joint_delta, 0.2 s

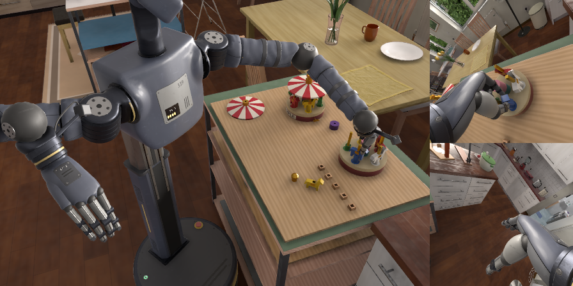R joints 67 124 -36 132 112 -71 20, 304 -408 1329, 0 0 -100, 100 0 0, 96, tips 15 -12 123, 21 106 124, 4 106 125, -13 107 122, -28 104 102. L joints 74 51 -93 72 52 -91 112, 567 479 993, -10 1 -100, -6 -100 0, 9, tips 16 -29 124, 16 -61 126, 7 -45 63, -10 -43 56, -22 -42 51. Torso joints 847. Base. Camera 796 -569 1903, -51 54 -67, 76 65 -5

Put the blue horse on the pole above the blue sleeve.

R501501499500500500499500 L513509507515503480495506t500505500i500495500m500501502r500501501l501501502 B500500500
